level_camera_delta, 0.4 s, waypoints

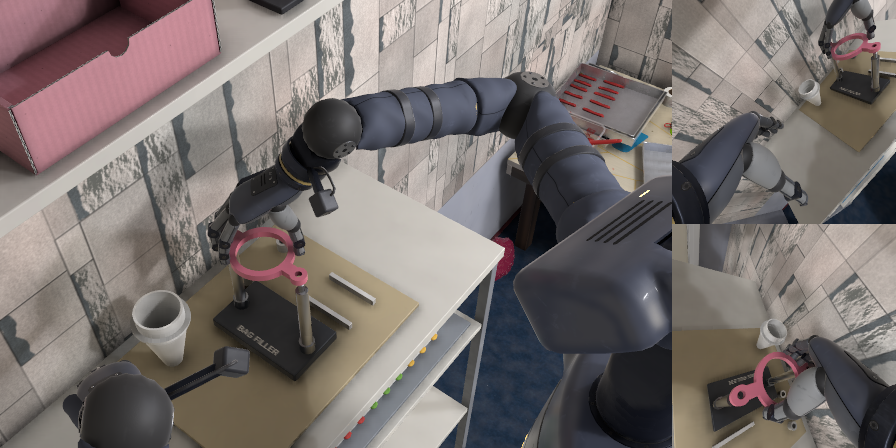R -128 830 732, 0 100 0, -100 0 -9, 86, tips 16 -2 124, 22 99 125, 4 100 125, -12 95 122, -28 95 107. L -229 761 420, 0 100 0, 54 0 -84, 96, tips 15 12 123, 21 -106 124, 4 -106 125, -13 -107 122, -28 -104 102. Camera 1032, -2 73 68, 100 3 0

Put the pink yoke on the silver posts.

R502516500502498500485t500513501i498492502m500496500r500498501 L499501500
